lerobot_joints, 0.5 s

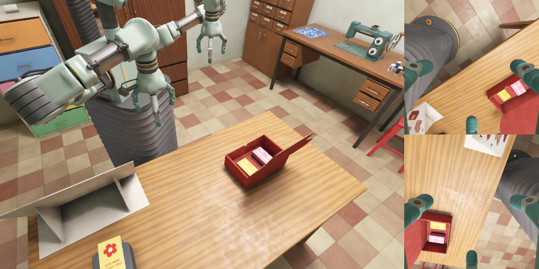R joints 129 49 -94 116 -100 126 76, 362 -234 425, 1 0 -100, -64 77 0, 112, tips 0 -64 147, 55 32 147, -55 32 147. L joints 116 49 -76 117 -114 143 70, 360 224 428, 0 1 -100, 64 77 1, 112, tips 0 65 147, 55 -32 146, -56 -32 147. Torso joints 383. Base. Camera 737 -675 876, -30 64 -71, 90 43 1
{"right_j1.pos": 129.1, "right_j2.pos": 48.6, "right_j3.pos": -93.9, "right_j4.pos": 116.1, "right_j5.pos": -100.3, "right_j6.pos": 126.3, "right_j7.pos": 75.6, "right_grip.pos": 79, "right_thumb_x.pos": 0.0, "right_thumb_y.pos": -64.3, "right_thumb_z.pos": 146.6, "right_index_x.pos": 55.1, "right_index_y.pos": 31.9, "right_index_z.pos": 146.5, "right_middle_x.pos": -55.3, "right_middle_y.pos": 32.1, "right_middle_z.pos": 146.7, "left_j1.pos": 116.4, "left_j2.pos": 48.9, "left_j3.pos": -76.3, "left_j4.pos": 116.5, "left_j5.pos": -114.2, "left_j6.pos": 143.2, "left_j7.pos": 69.6, "left_grip.pos": 79, "left_thumb_x.pos": 0.0, "left_thumb_y.pos": 64.5, "left_thumb_z.pos": 146.8, "left_index_x.pos": 55.2, "left_index_y.pos": -32.1, "left_index_z.pos": 146.4, "left_middle_x.pos": -55.6, "left_middle_y.pos": -32.0, "left_middle_z.pos": 146.6, "t1.pos": 383.2, "forward.pos": 0.0, "left.pos": 0.0, "turn_left.pos": 0.0}

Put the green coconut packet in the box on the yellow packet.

{"right_j1.pos": 129.8, "right_j2.pos": 50.3, "right_j3.pos": -93.6, "right_j4.pos": 117.6, "right_j5.pos": -100.0, "right_j6.pos": 126.6, "right_j7.pos": 75.4, "right_grip.pos": 79, "right_thumb_x.pos": 0.0, "right_thumb_y.pos": -64.5, "right_thumb_z.pos": 146.6, "right_index_x.pos": 55.0, "right_index_y.pos": 32.2, "right_index_z.pos": 146.4, "right_middle_x.pos": -55.1, "right_middle_y.pos": 32.4, "right_middle_z.pos": 146.5, "left_j1.pos": 116.6, "left_j2.pos": 47.9, "left_j3.pos": -75.1, "left_j4.pos": 117.6, "left_j5.pos": -113.5, "left_j6.pos": 143.6, "left_j7.pos": 71.6, "left_grip.pos": 79, "left_thumb_x.pos": 0.0, "left_thumb_y.pos": 64.3, "left_thumb_z.pos": 146.8, "left_index_x.pos": 54.7, "left_index_y.pos": -32.6, "left_index_z.pos": 146.5, "left_middle_x.pos": -55.0, "left_middle_y.pos": -32.8, "left_middle_z.pos": 146.5, "t1.pos": 383.3, "forward.pos": -45.8, "left.pos": -56.6, "turn_left.pos": 5.4}
